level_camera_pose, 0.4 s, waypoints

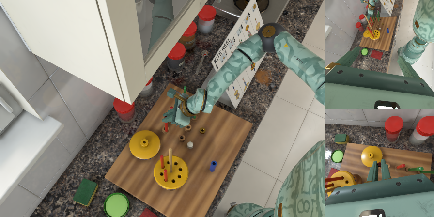R -24 1107 548, -62 78 10, 16 1 99, 10. L 34 814 -38, 4 67 74, 83 39 -39, 110. Camera 1325, -3 88 47, 100 3 0
R494777387438578510516501599010 L509704240504567574583539461110

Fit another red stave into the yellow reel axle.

R502760360438578506510501599000 L508704240
